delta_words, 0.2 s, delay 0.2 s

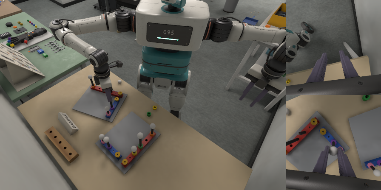R -181 670 537, 0 100 0, 34 0 -94, 25. L 477 576 442, 0 100 0, 66 0 -75, 37. Base. Camera 804, 0 77 63, 100 0 0

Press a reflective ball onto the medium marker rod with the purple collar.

R left 1 down 11 near 1 tipaway 0 close 25 L right 0 B500500500
